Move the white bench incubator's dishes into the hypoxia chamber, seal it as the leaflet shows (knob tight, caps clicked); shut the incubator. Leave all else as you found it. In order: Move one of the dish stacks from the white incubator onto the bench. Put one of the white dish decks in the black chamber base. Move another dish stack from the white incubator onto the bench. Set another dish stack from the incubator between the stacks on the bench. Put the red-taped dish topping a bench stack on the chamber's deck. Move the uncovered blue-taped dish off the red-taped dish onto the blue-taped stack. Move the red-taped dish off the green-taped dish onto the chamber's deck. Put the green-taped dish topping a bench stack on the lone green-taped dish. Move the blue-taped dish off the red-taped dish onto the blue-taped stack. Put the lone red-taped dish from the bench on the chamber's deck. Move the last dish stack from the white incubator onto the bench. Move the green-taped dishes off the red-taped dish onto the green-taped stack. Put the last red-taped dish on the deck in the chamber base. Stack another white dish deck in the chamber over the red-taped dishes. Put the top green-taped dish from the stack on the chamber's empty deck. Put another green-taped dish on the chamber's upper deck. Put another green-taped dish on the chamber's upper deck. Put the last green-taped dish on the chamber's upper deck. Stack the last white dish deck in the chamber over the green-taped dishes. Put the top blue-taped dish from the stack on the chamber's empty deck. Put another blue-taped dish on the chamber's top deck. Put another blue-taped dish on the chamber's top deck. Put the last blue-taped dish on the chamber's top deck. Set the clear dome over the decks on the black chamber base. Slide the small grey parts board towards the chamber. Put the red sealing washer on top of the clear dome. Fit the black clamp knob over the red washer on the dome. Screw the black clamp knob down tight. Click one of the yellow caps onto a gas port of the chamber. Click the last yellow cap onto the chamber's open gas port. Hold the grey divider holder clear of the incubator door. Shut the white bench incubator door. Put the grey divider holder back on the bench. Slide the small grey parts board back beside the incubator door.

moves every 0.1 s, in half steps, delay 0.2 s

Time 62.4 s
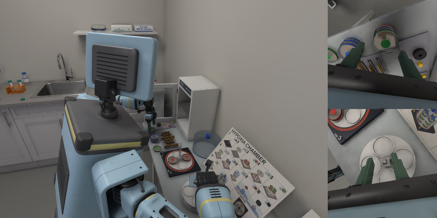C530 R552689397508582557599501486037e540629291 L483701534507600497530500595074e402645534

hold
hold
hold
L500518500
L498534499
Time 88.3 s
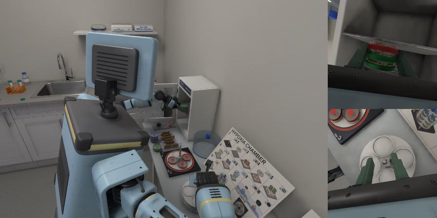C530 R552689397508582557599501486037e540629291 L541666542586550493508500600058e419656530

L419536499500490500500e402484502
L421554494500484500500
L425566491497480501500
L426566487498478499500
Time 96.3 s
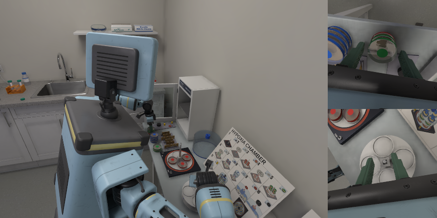C530 R552689397508582557599501486037e540629291 L481710536507600501484500599074e403637535

hold
hold
L500500500500500500479
hold
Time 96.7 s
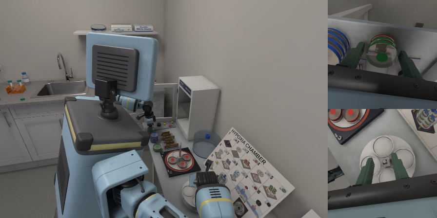C530 R552689397508582557599501486037e540629291 L481711536508600501484500599072e403638535

hold
hold
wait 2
L502482496
L502460492
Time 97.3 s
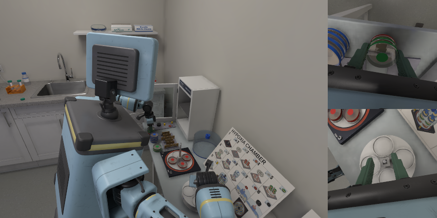C530 R552689397508582557599501486037e540629291 L481711536508600501484500599058e403638535

L505438480
L507430466
L516434443
L520450423499500502500
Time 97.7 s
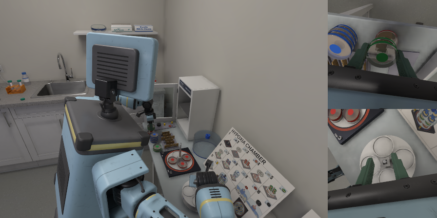C530 R552689397508582557599501486037e540629291 L482699532508600501484500599058e402635536

L525470410e543494503
L525486404e550500501
L525496404e560504499
L525506405499500502500
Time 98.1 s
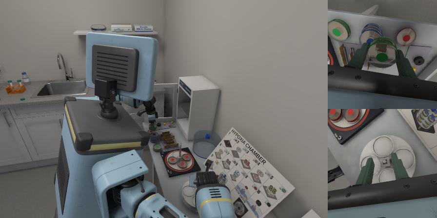C530 R552689397508582557599500486037e540629291 L488692514508600502484500599058e411634536

L525514410
L524526416
L517546435
L513558458
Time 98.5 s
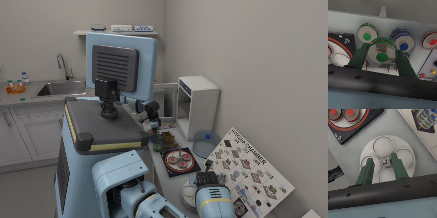C530 R552689397508582557599501486037e540629291 L493695494507600502484499599058e425637535

L507554477
L503538488
L502520496
hold
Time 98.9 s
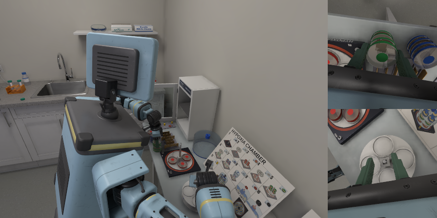C530 R552689397508582557599501486037e540629291 L495706488507600502484500599058e430643533

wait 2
L500500500
L500504500
L500508500
L500508500
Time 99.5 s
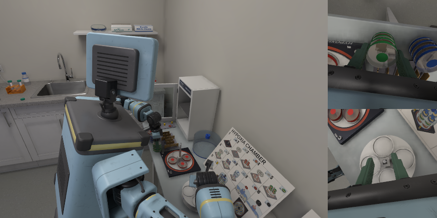C530 R552689397508582557599501486037e540629291 L495707488507600502484500599058e430644532

L500500500
hold
hold
hold
hold
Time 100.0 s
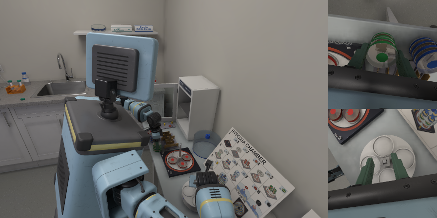C530 R552689397508582557599501486037e540629291 L495707488507600502484500599058e430644532

hold
L500500500500500500516
hold
hold
hold
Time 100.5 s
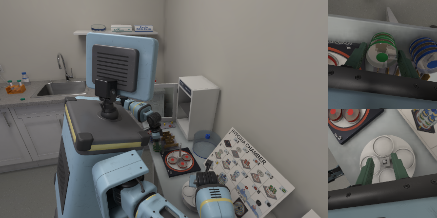C530 R552689397508582557599501486037e540629291 L495707488507600502484500599074e430644532

hold
L500484500500510500500
L499464502500522500500
L498454510501530498500
L494454517499536497500
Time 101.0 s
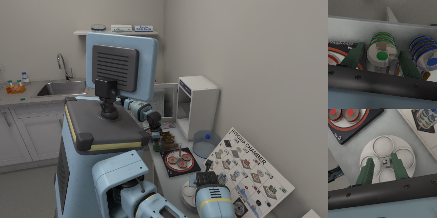C530 R552689397508582557599501486037e540629291 L495702488508600501495500600074e430642533

L490460531499536497500
L488466541501536498500
L488472550501536498500
L487480551501536498500
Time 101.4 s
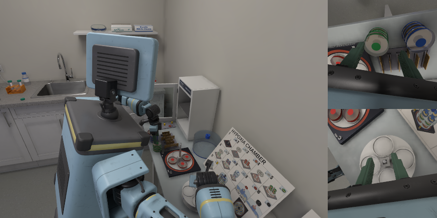C530 R552689397508582557599501486037e540629291 L493695494509600498518500598074e423637535

L486488553501536498500
L485492555499536497500
L487500556499536497500
L486508553501538498500
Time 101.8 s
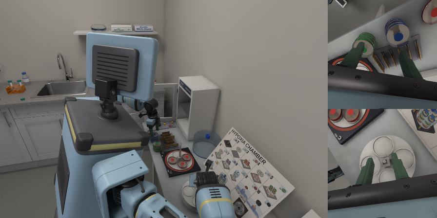C530 R552689397508582557599501486037e540629291 L490692507510599494547500588074e414635536

L487516551501538498500e473494501
L487520551501536498500e476494500
L488524550501536498500
L487528547500536500500
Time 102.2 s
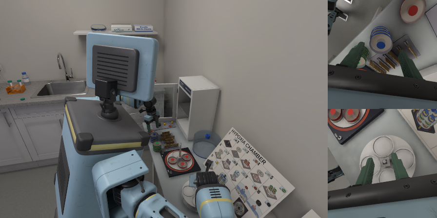C530 R552689397508582557599501486037e540629291 L487695517509599492567500574074e407634536

L487534547498536499500
L489534546499536497500
L488534545501536498500
L488534545501536498500
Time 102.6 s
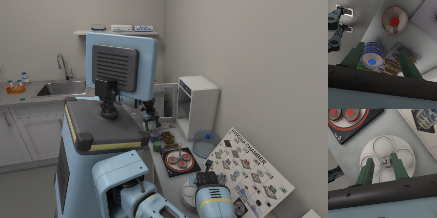C530 R552689397508582557599501486037e540629291 L484701527507599488585501553074e405636536

L490532540501532498500
L493526534500526500500
L495516520500516500500
hold
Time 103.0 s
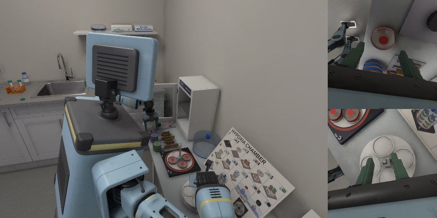C530 R552689397508582557599501486037e540629291 L482708535504599487595500532074e405637536

hold
L500498500
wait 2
L501516498
L500532496
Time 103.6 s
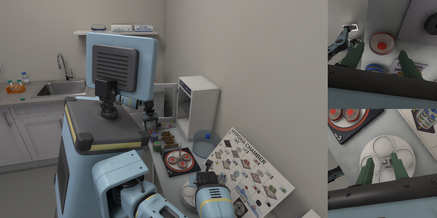C530 R552689397508582557599501486037e540629291 L481709536504599487596500530074e405638535

L499534497
L498524499
L500512500
hold
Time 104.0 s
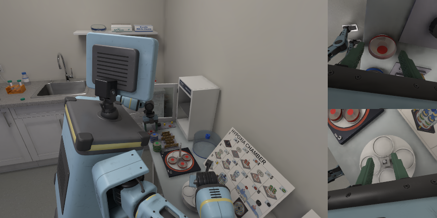C530 R552689397508582557599501486037e540629291 L481715536504599487596500529074e406640535

hold
L498502499500500500479
hold
hold
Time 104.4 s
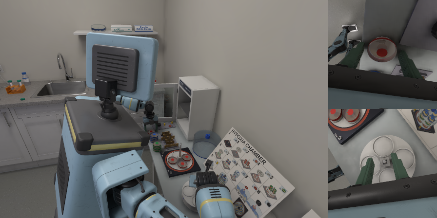C530 R552689397508582557599501486037e540629291 L481715536504599487596500529062e406640535

hold
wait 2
R500516500 L503480499
R503534499 L507460494
R501542498 L515438487e507476503
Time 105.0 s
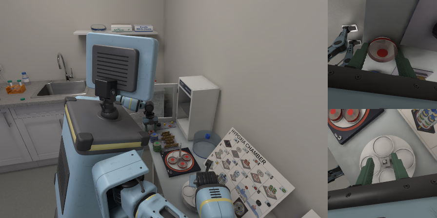C530 R552690397508582557599500486037e541629291 L481714536504599487596500530058e405640535

R501542498 L525424479e515472505
R500534500 L542422467500502500500
R500524500500502500476 L555434453
L569452442
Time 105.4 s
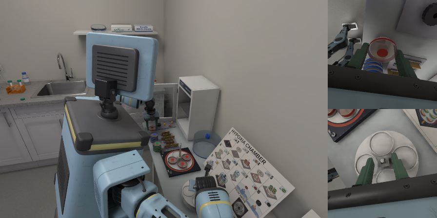C530 R552698396508582557599501486037e542632292 L485701532504599487595500530058e409635536

R500504500500500500500 L577474435
L580490429
L579496426e587502484
L572500421e582500481
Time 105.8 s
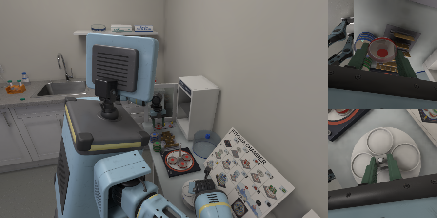C530 R552700397508582557599500485022e542632292 L501692520504599487596500529058e425635535

L564500415500500500500e577502477
L552506407e572508474
L545510404e566510472
L540526406498500499500e563516470
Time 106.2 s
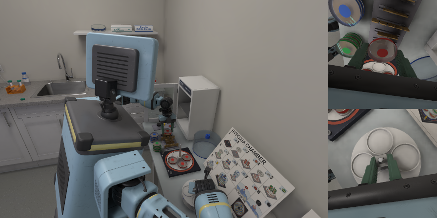C530 R552700397508582557599500485021e542632292 L517693500504599487596500529058e442636530

L538536410
L533542420
L526540435500500500500
L518530451
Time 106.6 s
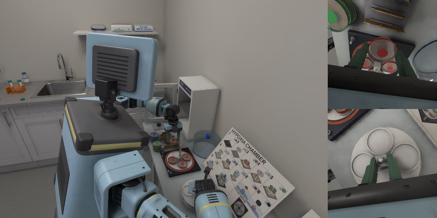C530 R552700397508582557599500485021e542632292 L525699482504599486596500529058e455640523

L513522468
L507512486
hold
hold
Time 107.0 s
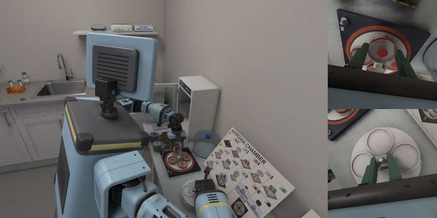C530 R552700397508582557599500485021e542632292 L528705473504599487596500529058e460643519

L500514496
L502526492
L501528494
L501520498
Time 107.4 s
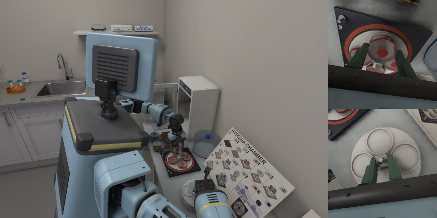C530 R552700397508582557599500485021e542632292 L528707472504599487596500529058e461645518

hold
L500504500
hold
L500500500
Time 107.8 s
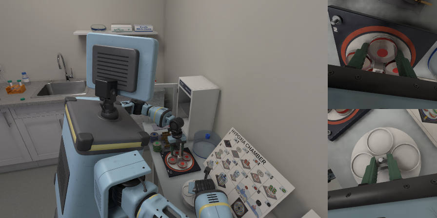C530 R552700397508582557599500485021e542632292 L529711472504599487596500529058e461646517

R500498500 L502500501500500500512
R500480500500496500500
R500458500500494500500 L500496500500498500500
R500442500500492500500 L497482501502488501500
R499438502500490500500 L492468503504478502504
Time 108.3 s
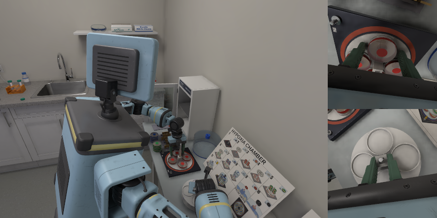C530 R552696396507582557599500487021e541631291 L529710472504599487596500529070e461646517

R495438520500490500500 L481464509505472503500e489474515
R489440543500488500500 L468466516505468504500
R481438568500486500500e546476561 L459472521505466504500
R476440584500484500500 L457476522505466504500
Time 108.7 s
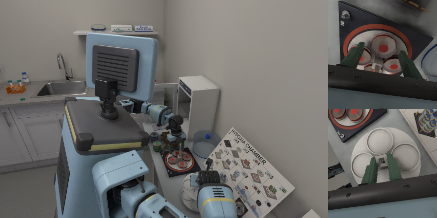C530 R552684399503582557600500494021e543628294 L526704473505599490589500545074e458642520

R475442592500484500500 L456480523505466504500
R471450595500484500500 L454486523505466504500
R471460599500484500500 L454490523504468506500
R469470603502484501500e535476609 L454492523504468506500
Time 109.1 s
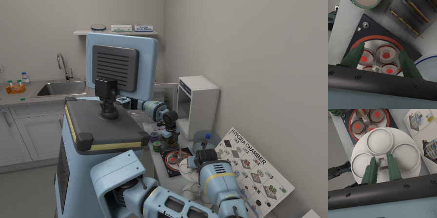C530 R546670420496582557600501507021e555623313 L515699478504600496573500569074e451639525

R470482605503482499500 L453494524504466506500
R471492604501484498500 L451498524504466506500
R470504601500484500500 L450502523502466505500
R472512593502486501500 L451500524502468505500
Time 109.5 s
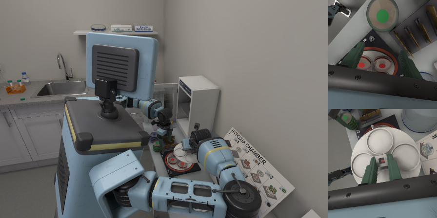C530 R539666443488582556598501520021e561619337 L505697483501600500553500585074e443638529

R481516568502490501500e500506571 L459500521502472505500
R489514541503494499500 L468500516502478505500
R495508520 L481500509500488504500
R498506508500498500500 L493500501499496502500
